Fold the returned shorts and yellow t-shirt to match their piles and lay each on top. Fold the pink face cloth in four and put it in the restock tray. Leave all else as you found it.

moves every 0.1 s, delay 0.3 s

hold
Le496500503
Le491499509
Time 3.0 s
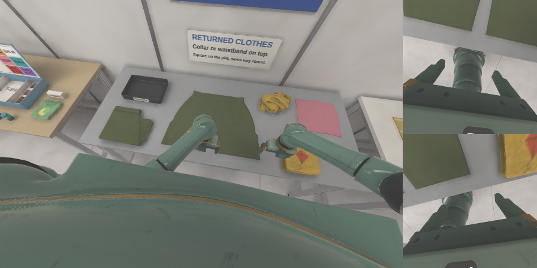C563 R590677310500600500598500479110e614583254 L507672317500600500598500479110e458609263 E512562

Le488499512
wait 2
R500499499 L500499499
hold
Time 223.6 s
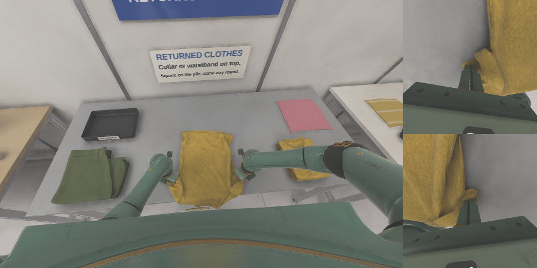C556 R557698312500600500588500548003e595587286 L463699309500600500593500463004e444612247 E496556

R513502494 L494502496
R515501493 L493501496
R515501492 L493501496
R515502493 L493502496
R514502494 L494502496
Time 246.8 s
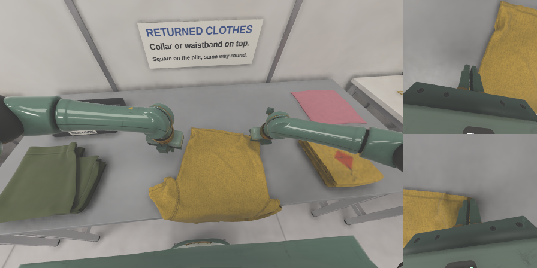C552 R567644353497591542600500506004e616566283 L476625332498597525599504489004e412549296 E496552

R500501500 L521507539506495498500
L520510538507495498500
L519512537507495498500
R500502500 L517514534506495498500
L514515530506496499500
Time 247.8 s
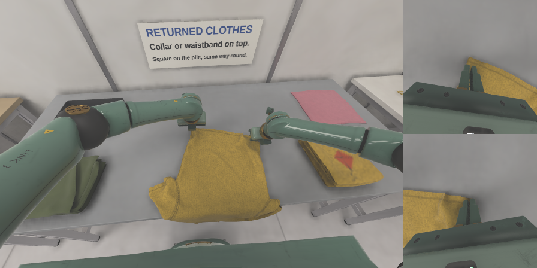C552 R567644353497591542600500506004e616566283 L493635366497591541600500506004e442561299 E496552

hold
hold
hold
hold
L500500500
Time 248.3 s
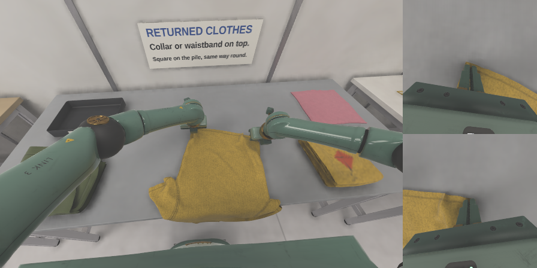C552 R567644353497591542600500506004e616566283 L494642369497591542600500507004e449566297 E496552

hold
L500500501
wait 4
L500501500
hold
L500502501
hold
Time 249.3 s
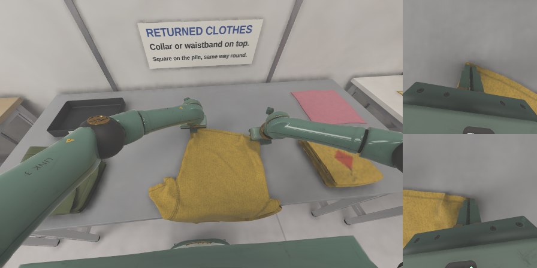C552 R567644353497591542600500506004e616566283 L494642369497591542600500506004e450566297 E496552

L500502501
hold
hold
R500501500
R499502502 L499502501
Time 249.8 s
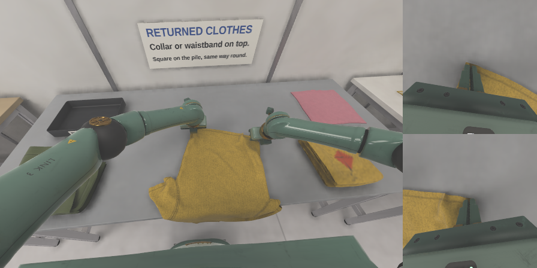C552 R567644353497591542600500506004e616566283 L494643370497591542600500506004e451567297 E496552

R498502504 L498502502
R497501507 L496501502
R496500510 L493501504
R495499512 L491501505
R493499514 L490501506
R493498516 L489500506
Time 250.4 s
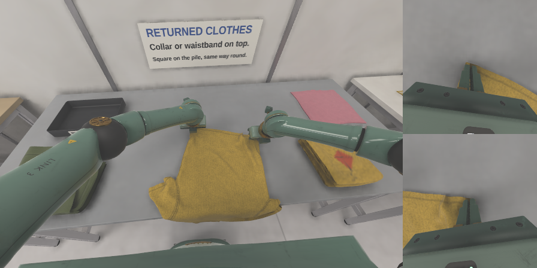C552 R566644356497591542600500506004e614566285 L493643371498591542600500506004e450567297 E496552

R491496518 L488500507
R491496520 L487499508
R490497521 L486499508
R490499523 L486499508
R490500524 L486499508
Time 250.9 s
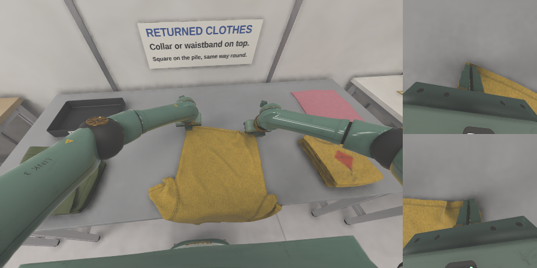C552 R563643363497591542600500506004e609567289 L488643374497591542600500506004e449567297 E496552

R490501524 L486499509
R490501524 L486500509
R490500523501500499500 L487501509
R490500522 L488502509
R491500521 L488501508
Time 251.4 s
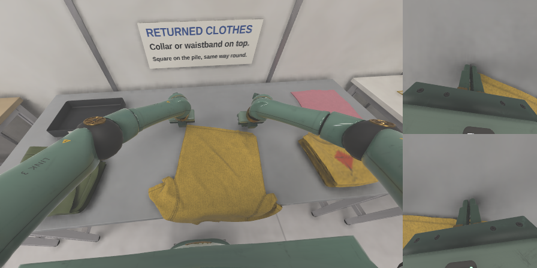C552 R558644376497591541600500506004e598568295 L481643379497591542600500506004e448567297 E496552

R492501519 L490501508
R493500517 L490501507
R494501514 L493501504500500501500
R495501512 L495501502
R497501509
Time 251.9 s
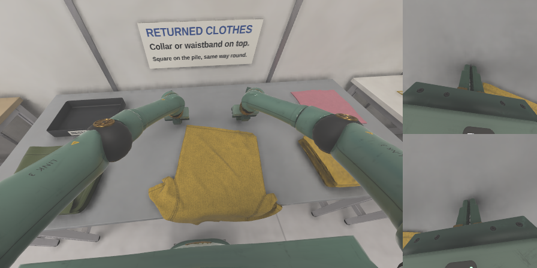C552 R553644387498591542600500506004e583569301 L475644383498591542600499506004e454568296 E496552

hold
hold
hold
R500492497500500500538 L500493500e477498505
R500484493499500500500 L500486497499500500500e459494509
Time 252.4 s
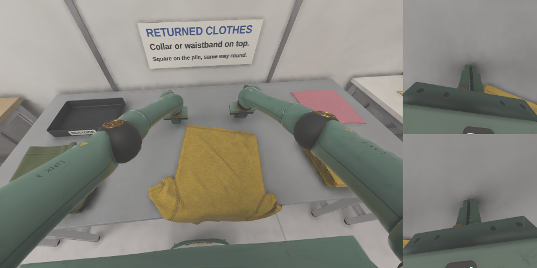C552 R551645391498591542600500506004e571569303 L474644384497591542600500506004e459567295 E496552

R501476487497500500500 L499479491498500500500e455489509
R501473481496500500500 L500476486497500499500e460486507
R502479476495499500500 L501480484495501499500
R502490472493499500500 L501490482493502500500
R501497470492499500500 L501497481492503500500
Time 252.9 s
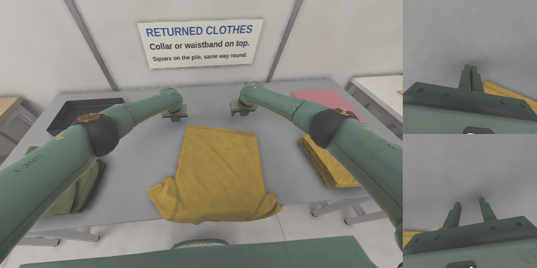C552 R552636387498592539600500506042e583566302 L474636381497592540600500506004e443564298 E496552

R500500468491498499500 L500499480491503500500
R498500466490498499500 L500499479491503500500
R497500464490498499500 L499499479491504500500
R496500461491498499500 L499500479491504500500
R496501459491498499500e514495495 L498500478491504500500
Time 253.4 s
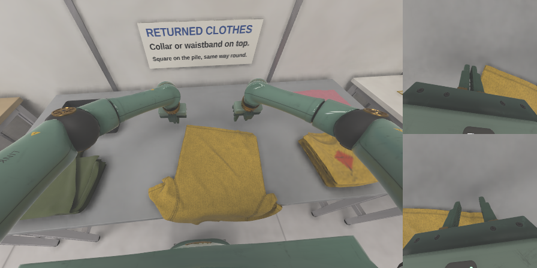C552 R552634373498596529600500509042e592564300 L474634372499596528600501502004e436562299 E496552

R495501456490498499500 L498500476491503500500
R493500454490498499500 L497499476491503500500
R492500453491498499500 L497500475491504501500
R493500453491498499500 L497500476491504501500
R493499459492498499500 L497500479492503500500
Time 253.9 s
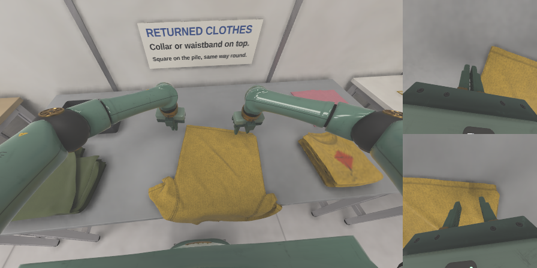C552 R549634353499599513599500512042e600563297 L473634361500599513600501495004e431562298 E496552

R495499467494499499500 L498499483494502500500
R497500480496499499500 L498499490
L499500496
R500500498499500500500 L500500499
hold
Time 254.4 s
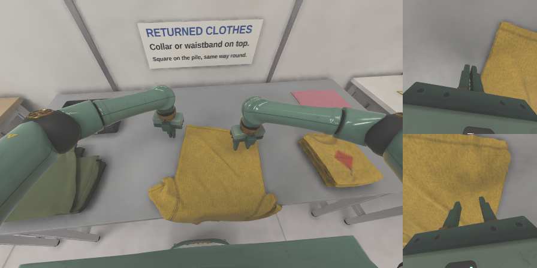C552 R545634333500600502599500515042e605562294 L472634351500600501599500489004e426562297 E496552

hold
B500497503
B499491508
B498483515
B498475522
B497468528
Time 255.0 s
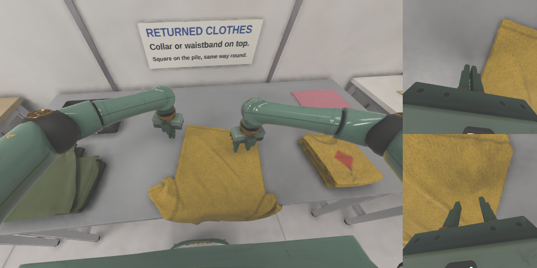C552 R546634332500600500599500515042e606562294 L472634351500600501599500489004e427562297 E496552

B497462534
B497456539
B497451543
B496447547
B496445549
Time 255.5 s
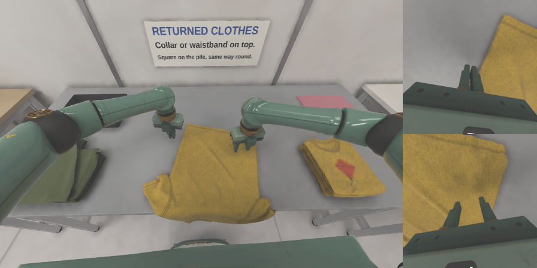C552 R546634332500600500599500515042e605562294 L471634351500600501599500489004e426562297 E496552

B496443551
B497442551
B497443550
B496445549
B496448546
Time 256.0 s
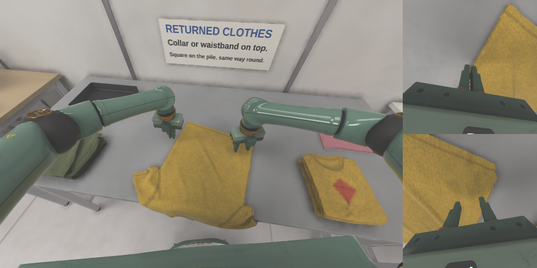C552 R545634332500600500599500515042e605562294 L471634351500600501599500489004e426562297 E496552

B497452542
B497457538
B497463533
R499499500 B497470527
B498477520
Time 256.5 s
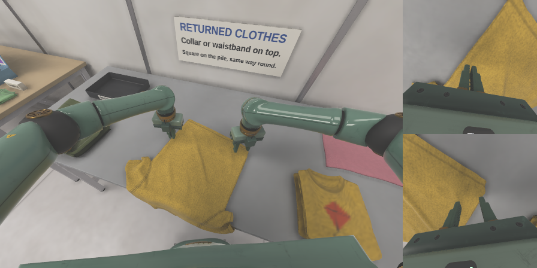C552 R545634332500600500599500515042e605562295 L471634351499600501599501489004e426562296 E496552

B499485513
B499492507
hold
hold
hold
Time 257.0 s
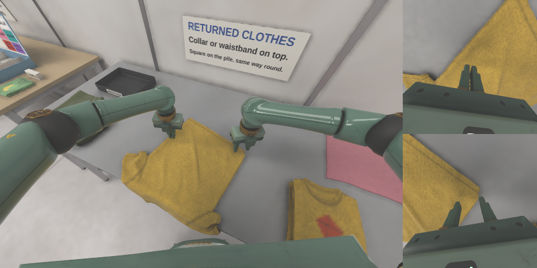C552 R545634332500600500599500515042e604562294 L471634351499600501599501489004e425562297 E496552

hold
R499506500 L500506500
R498513500 L500512499
R498517500 L500516499
R498517499 L501516500500501500500
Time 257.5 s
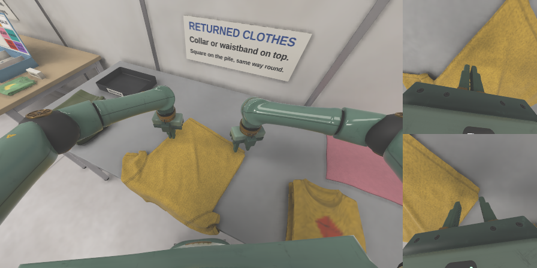C552 R545634332500600500599500515042e605562294 L471634351500600501599501489004e426562297 E496552

R498516499 L501516500
R498515500500501500500 L501514499
R498509500 L500508499
hold
R500500499
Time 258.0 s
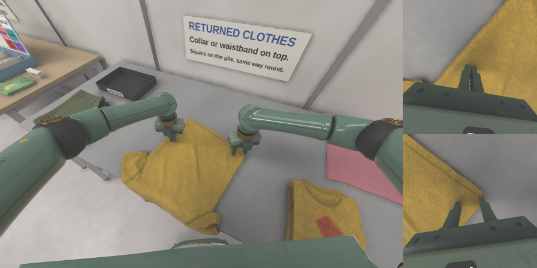C552 R544642332500600500599500515042e602567294 L472642351499600500599501489004e429566296 E496552

hold
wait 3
R501499500
hold
hold
hold
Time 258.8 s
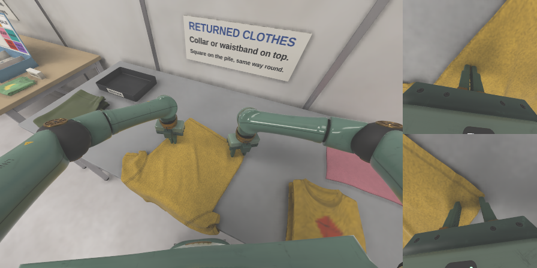C552 R544645332500600500599500514042e601568294 L472644351500600500599501489004e430567296 E496552

R500500499 L499501500
R500501499
R500503499 L500502499
R499503500
R499503500
R500503500
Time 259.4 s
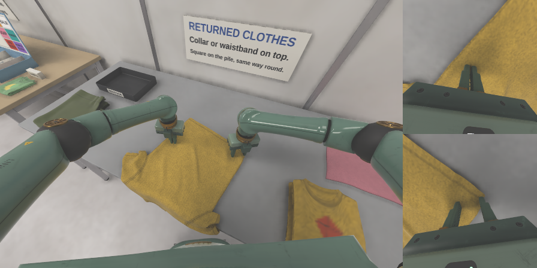C552 R544645332500600500599500514042e601568294 L471644351500600501599500489004e430567296 E496552

hold
L500503500
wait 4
R500503500500500500490
R500503500500500500490
R500503499500500501490
